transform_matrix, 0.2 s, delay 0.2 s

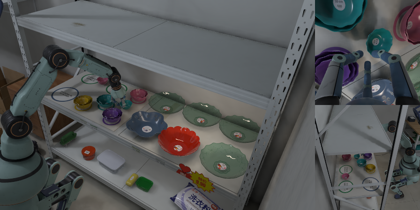R 574 -170 73, 27 2 -96, 55 -82 14, 24, tips 0 -20 147, 17 10 147, -17 10 146. Base. Camera -516 -1087 1070, 70 42 -58, 53 -85 4
matrix: 0.788 0.555 0.267 0.574 0.571 -0.821 0.021 -0.170 0.231 0.136 -0.963 0.073; gripper: 0.024; thumb: 0.000 -0.020 0.147; index: 0.017 0.010 0.147; middle: -0.017 0.010 0.146
base: 0.000 0.000 0.000

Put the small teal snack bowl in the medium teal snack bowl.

matrix: 0.789 0.559 0.255 0.573 0.574 -0.819 0.021 -0.170 0.221 0.130 -0.967 0.069; middle: -0.017 0.010 0.147
